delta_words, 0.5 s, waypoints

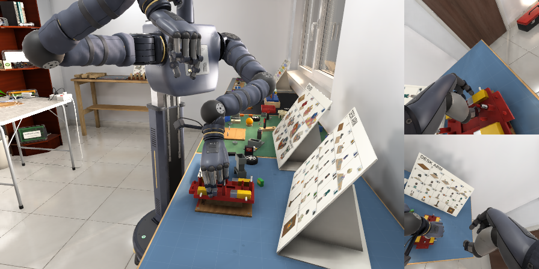R -40 74 641, 0 100 0, 83 0 -56, 16, tips 15 25 124, 15 69 126, 6 44 74, -10 40 66, -22 39 59. L 24 400 678, 9 100 -2, 9 1 100, 17, tips 15 -24 124, 15 -68 126, 6 -44 70, -10 -40 61, -22 -40 56. Base. Camera 1216, 0 33 94, 100 0 0

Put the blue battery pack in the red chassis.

R open 1t500500500i500500500m500500500l500500500 L up 25 close 1t500499500i500500500m500500504r500500505l500500503 B500500500
